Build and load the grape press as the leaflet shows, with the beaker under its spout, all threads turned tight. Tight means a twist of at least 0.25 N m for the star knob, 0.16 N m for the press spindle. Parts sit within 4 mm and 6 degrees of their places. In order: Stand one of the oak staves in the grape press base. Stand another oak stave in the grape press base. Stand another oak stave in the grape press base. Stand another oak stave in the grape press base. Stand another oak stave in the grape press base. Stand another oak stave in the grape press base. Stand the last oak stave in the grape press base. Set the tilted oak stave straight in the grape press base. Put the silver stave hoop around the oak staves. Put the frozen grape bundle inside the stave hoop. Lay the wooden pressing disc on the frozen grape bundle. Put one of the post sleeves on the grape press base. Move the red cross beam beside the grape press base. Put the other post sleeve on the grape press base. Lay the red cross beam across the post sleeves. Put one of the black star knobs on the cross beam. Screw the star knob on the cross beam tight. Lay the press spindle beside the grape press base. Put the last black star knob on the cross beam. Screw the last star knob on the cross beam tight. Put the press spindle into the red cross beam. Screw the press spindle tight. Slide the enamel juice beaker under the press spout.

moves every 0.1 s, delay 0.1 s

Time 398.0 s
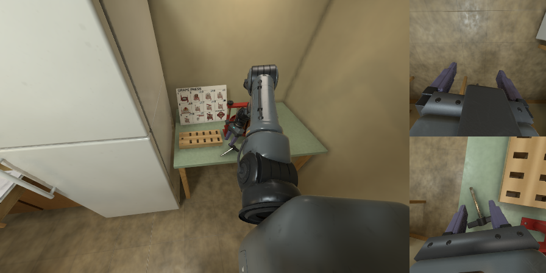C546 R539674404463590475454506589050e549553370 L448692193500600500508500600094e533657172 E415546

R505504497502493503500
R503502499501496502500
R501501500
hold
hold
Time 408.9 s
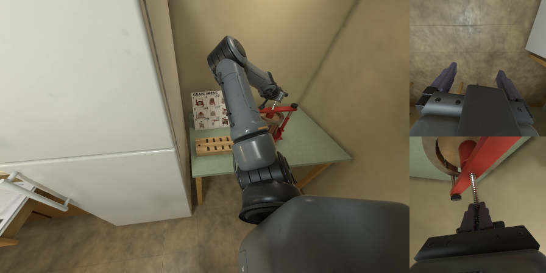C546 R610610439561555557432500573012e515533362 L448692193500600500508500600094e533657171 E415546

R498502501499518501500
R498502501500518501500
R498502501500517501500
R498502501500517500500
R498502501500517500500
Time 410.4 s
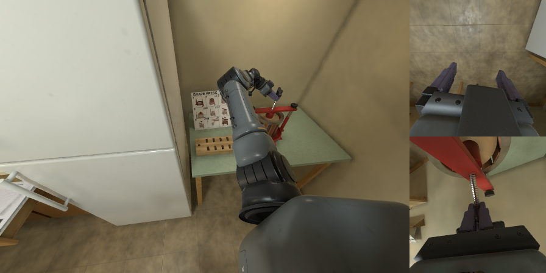C546 R610611438582555483520500598012e524557372 L448692193500600500508500600094e533657172 E415546

hold
hold
R498498503
R498501503500500500538
hold
hold
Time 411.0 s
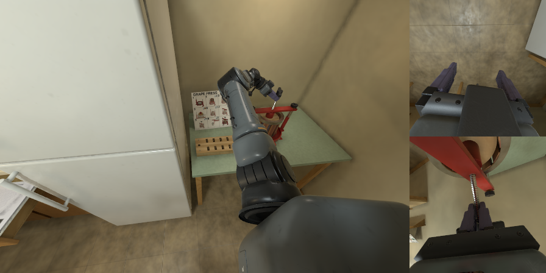C546 R610611438582555483521500598012e524557372 L448692193500600500508500600094e533657172 E415546

hold
hold
hold
R498498500
R487488502
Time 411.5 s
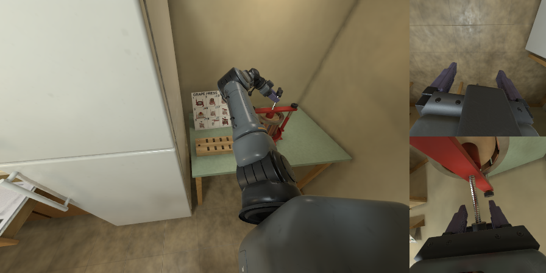C546 R610611439582555484520500598050e525557372 L448692193500600500508500600094e533657171 E415546

R477478504500500501540
R477479502503501507540
R484485498506502513540
R491491495506503515540
R494495494506504516534
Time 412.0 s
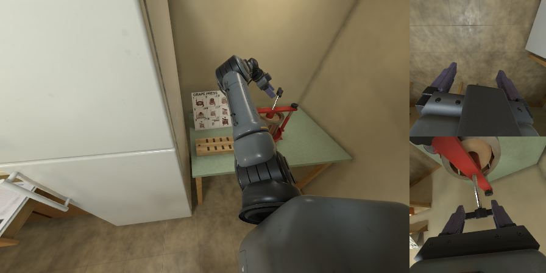C546 R601602439574566486522497598067e522547369 L448692193500600500508500600094e533657171 E415546

R495497493506504516500
R495497494506504516500
R496497494506504516500
R496497494506504516500
R496497493506504516500
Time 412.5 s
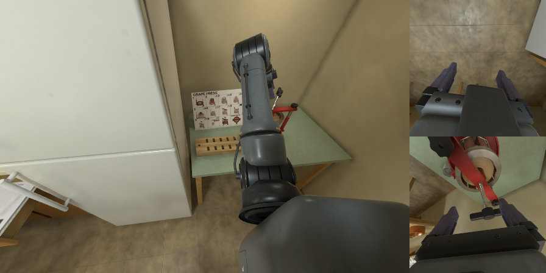C546 R598600436549586490530493595094e533532363 L448692193500600500508500600094e533657172 E415546

R496497493505504516500
R496496494505504517500
R496496494505504517500
R495496494504505516500
R495497494503505516500
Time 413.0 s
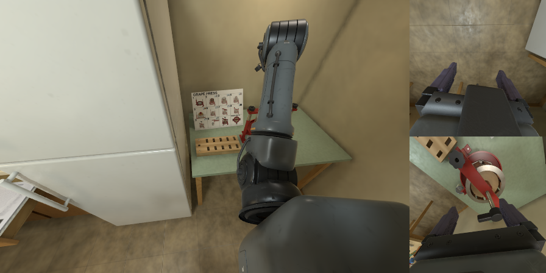C546 R596598432520598496540495592094e549522355 L448692193500600500508500600094e533657172 E415546

R496502495503504514500
R498507496503503511500
R498512497
R499513499500500502500
R499509500500500501500
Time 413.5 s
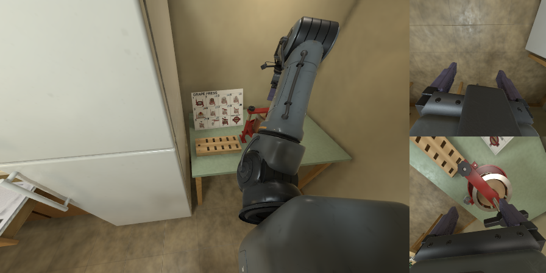C546 R594602430500600500545500589094e562521350 L448692193500600500508500600094e533657172 E415546

hold
hold
hold
R506500509
R513500517
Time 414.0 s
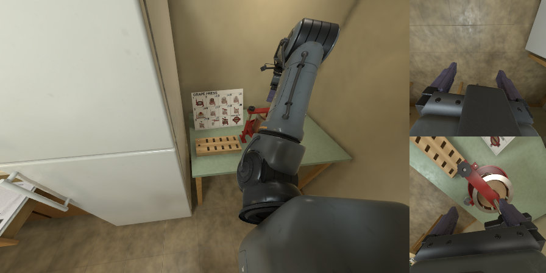C546 R594603430500600500545500589094e562521350 L448692193500600500508500600094e533657172 E415546

R518501517
R521500511
R522501503
R524501497
R523500491
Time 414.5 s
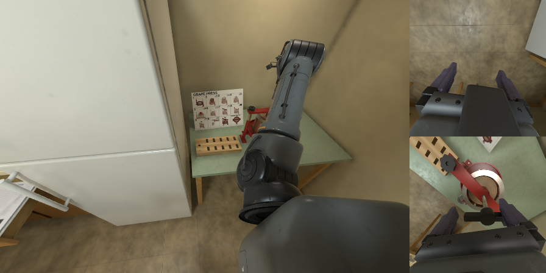C546 R605603436500600500545500589094e566533356 L448692193500600500508500600094e533657172 E415546

R519500485
R513500479
R507500476
R500500476
R493500477
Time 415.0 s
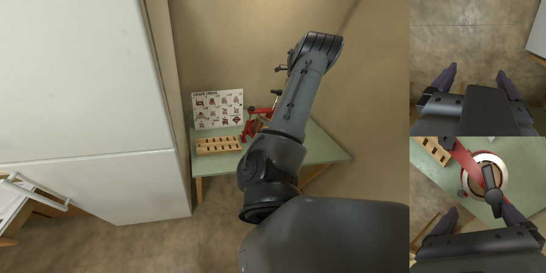C546 R612604425500600501545499589094e570525349 L448692193500600500508500600094e533657171 E415546

R485500480
R480500484e496482486
R477501491
R475500498
R476500505
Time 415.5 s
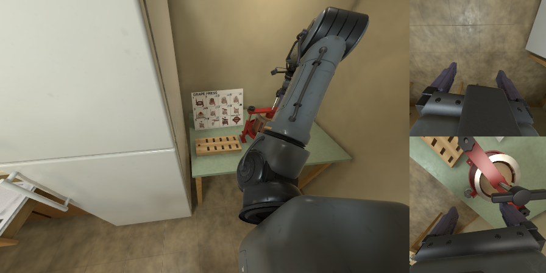C546 R602604418500600500545499589094e567516343 L448692193500600500508500600094e533657171 E415546

R478500512
R483501518
R488501522
R495501524
R503500524
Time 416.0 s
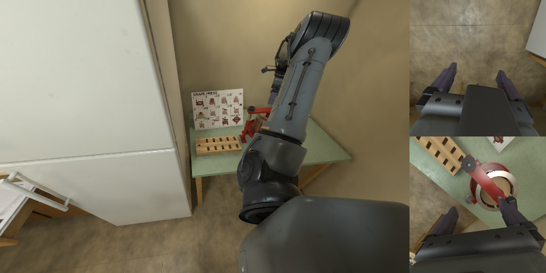C546 R594604427500600500545500589094e563518347 L448692193500600500508500600094e533657172 E415546

R511500522
R516501519
R520501513
R524500507
R525500499
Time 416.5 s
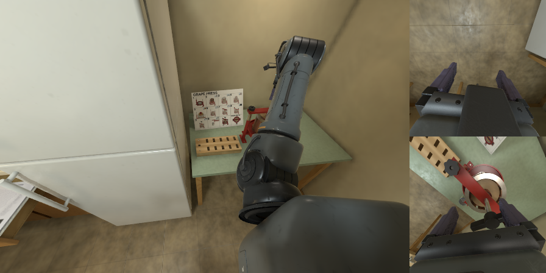C546 R602604436500600500545500589094e564531356 L448692193500600500508500600094e533657172 E415546

R523501493
R520500486
R516500481
R510500477
R503500476
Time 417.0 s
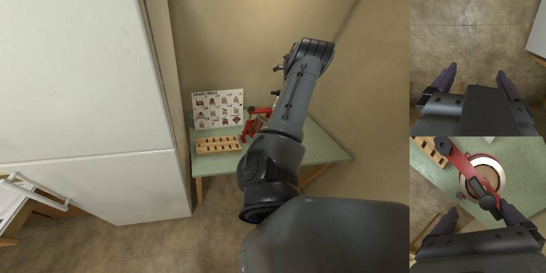C546 R612604430500600500545500589094e569531354 L448692193500600500508500600094e533657172 E415546

R494500476
R487501479
R481501483
R478500488
R476500496
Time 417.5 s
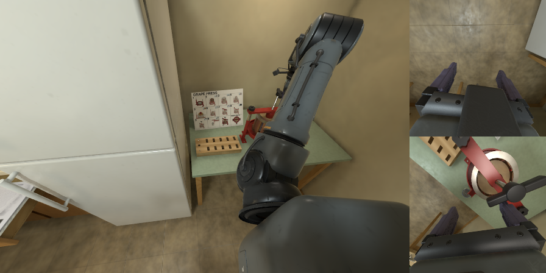C546 R605605418500600501545499589094e568517343 L448692193500600500508500600094e533657171 E415546

R475500503
R477500510
R481500516
R487501521
R493501524
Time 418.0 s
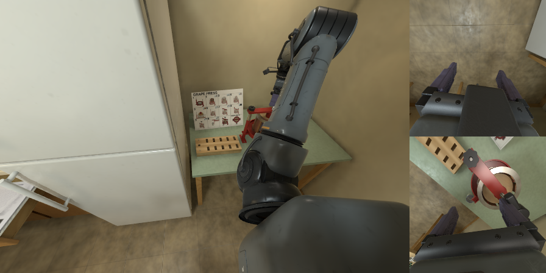C546 R595605423500600500545500589094e564516345 L448692193500600500508500600094e533657171 E415546

R501501524
R508501523
R515500520
R519500515
R522500509
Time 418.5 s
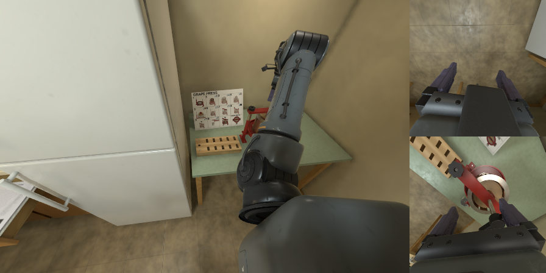C546 R600605436500600500545500589094e564530356 L448692193500600500508500600094e533657172 E415546

R523501503
R515501500
hold
hold
R500500500
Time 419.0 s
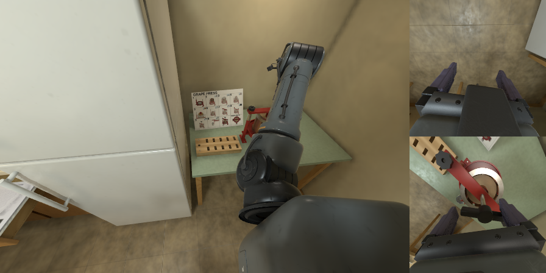C546 R606605437500600500545500589094e567534357 L448692193500600500508500600094e533657172 E415546

R502500499
R509500494
R517500488
R517500482
R512500478
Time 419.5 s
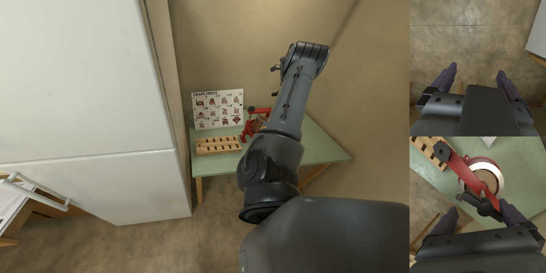C546 R611605433500600500545500589094e568533356 L448692193500600500508500600094e533657172 E415546

R504500476
R497500476
R490500478
R484500481
R479501487e496484488
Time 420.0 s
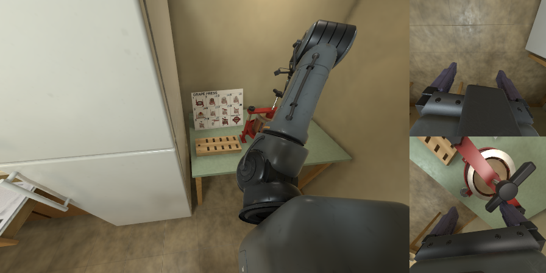C546 R610606421500600501545499589094e569522347 L448692193500600500508500600094e533657171 E415546

R476501493e495489492
R475500501e493494498
R476500508
R480500515
R485501519
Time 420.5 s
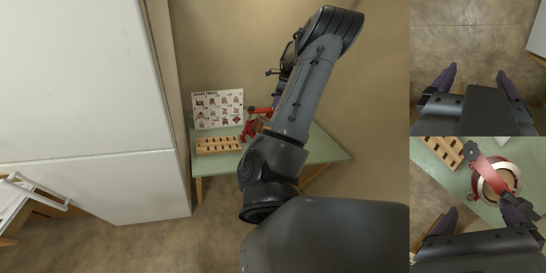C546 R597606420500600500546500589094e566516344 L448692193500600500508500600094e533657172 E415546

R491501523
R497500525
R506500524
R513500521
R518501517
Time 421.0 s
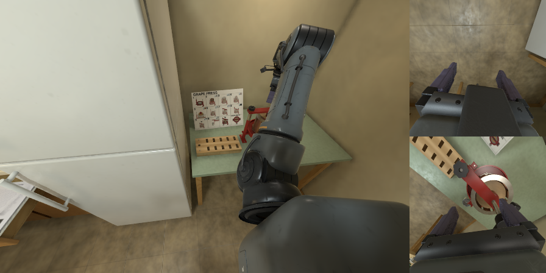C546 R596606433500600500545500589094e563524352 L448692193500600500508500600094e533657172 E415546

R521501511
R524501504
R525500497
R522500490
R519500484
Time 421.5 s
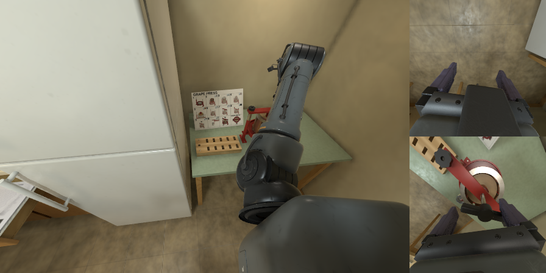C546 R608606435500600500545500589094e567535357 L448692193500600500508500600094e533657172 E415546

R514500479
R508501476
R499500476
R492500477
R485500480
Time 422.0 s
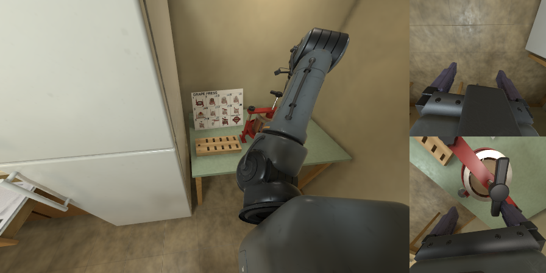C546 R612606424500600500545500589094e570526349 L448692193500600500508500600094e533657172 E415546

R480500485
R476500491
R475500498
R476501506
R478501512
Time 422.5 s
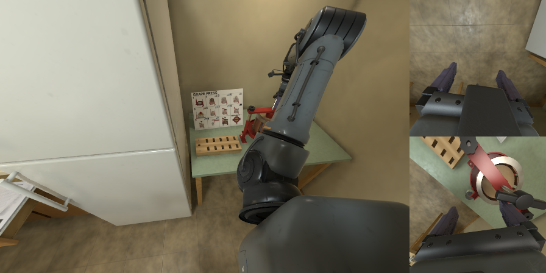C546 R601607419500600500545500589094e567516343 L448692193500600500508500600094e533657172 E415546

R483501518
R488500521
R494500519
R499500515
R501501511
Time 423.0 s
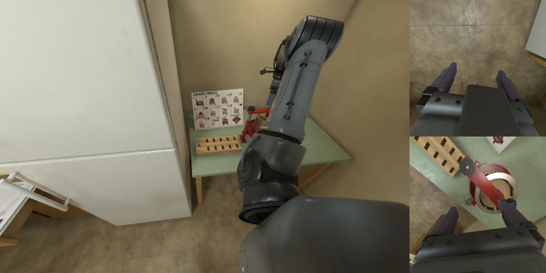C546 R594607428500600500545500589094e563520349 L448692193500600500508500600094e533657172 E415546

R501500508
R501500506
hold
R500500504
hold
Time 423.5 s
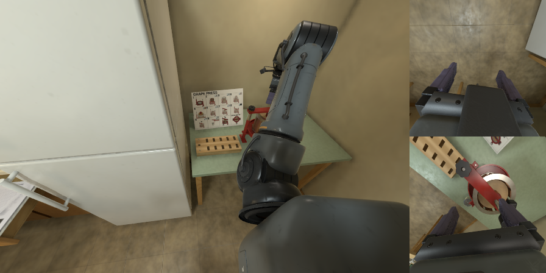C546 R594607430500600500546500589092e563523351 L448692193500600500508500600094e533657172 E415546

R500498503
R499484499
R499471494501500500491
R499485489502507499500
R498512484503514499500
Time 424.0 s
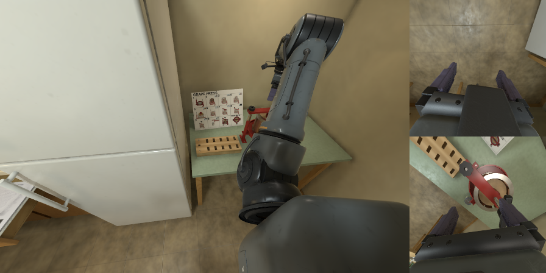C546 R594599428500600501548499588094e562519348 L448692193500600500508500600094e533657171 E415546

R497528481503517499500e516494485
R498532482504518499500
R497533484504518499500
R498533484504519499500
R499534484504519500500
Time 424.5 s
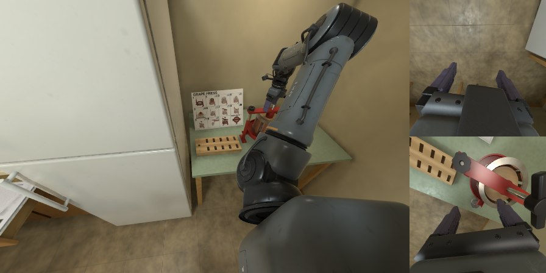C546 R593615419504600507574492567084e570516341 L448692193500600500508500600094e533657172 E415546

R501534484505518500500e512503494
R503533485505518500500e507502497
R504533486505518500500e510506499
R506533487505518501500e512510500
R508533487505518501500e507510503
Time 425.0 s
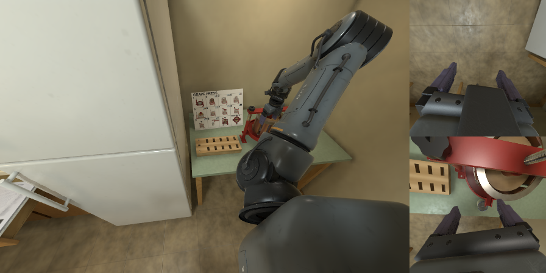C546 R594634411507599515592488537084e577519338 L448692193500600500508500600094e533657171 E415546

R509533488505518501500e502509507
R509534489505518501500e500510510
R510533489505517502500e499512512
R512533489506517502500e499513513
R513533490506518502500e499516514
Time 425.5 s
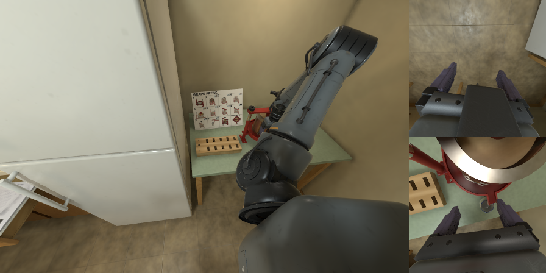C546 R599652404510597521599489502084e579524342 L448692193500600500508500600094e533657172 E415546

R513533490506518502500e505520511
R514533491506517502500
R515532491506517503500
R514531492506517503500
R513528493506515503500
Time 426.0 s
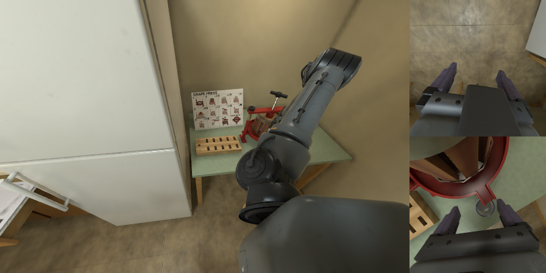C546 R607671399514595528595496468084e583536347 L448692193500600500508500600094e533657172 E415546

R509521494504510502500
R507513496502507501500
hold
R500501500
R500500500
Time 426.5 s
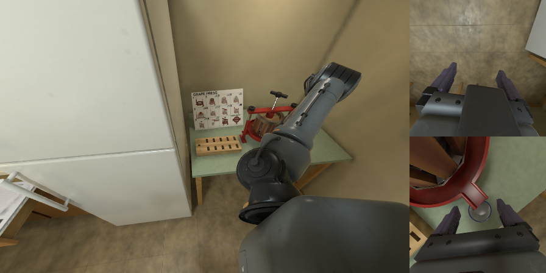C546 R611679397515594531589500454084e590544346 L448692193500600500508500600094e533657172 E415546

hold
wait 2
R499508496500501500500
R498517493
R498521495e512519496
R500520499e519522489
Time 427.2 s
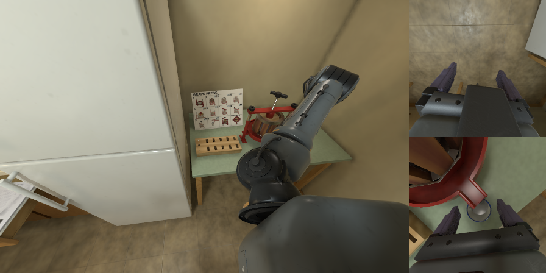C546 R610684395516594530589500454084e592549346 L448692193500600500508500600094e533657172 E415546

R501515500e517520489
R500511500e511514492
Re505507496
hold
R500500500
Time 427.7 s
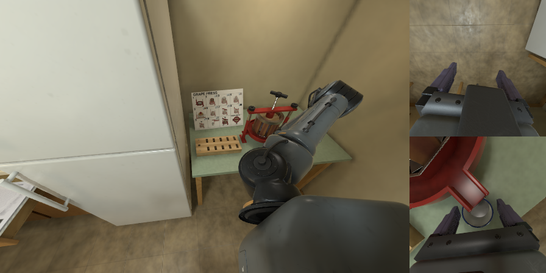C546 R610690395516594530589500454084e597556342 L448692193500600500508500600094e533657172 E415546

R500500500500500500460
R500500500500500500460
R500500500500500500460
hold
R500500500500500500460
R500500500500500500460
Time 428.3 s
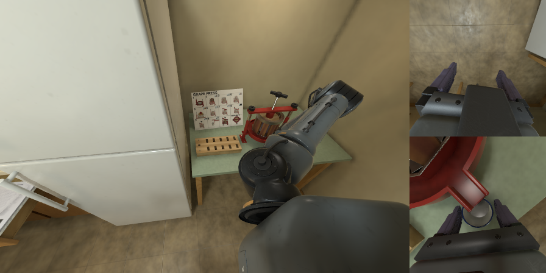C546 R610690395516594530589500454065e597556342 L448692193500600500508500600094e533657172 E415546

R499501499500500500490
R500501499500500500490
R500500500500500500490
R500499500
R500498500
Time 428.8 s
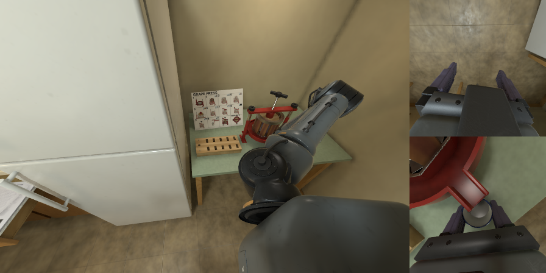C546 R610690395516594531589500454057e597555342 L448692193500600500508500600094e533657172 E415546

R500498500
hold
hold
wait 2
R507499502500500501500
R512499503e506504494
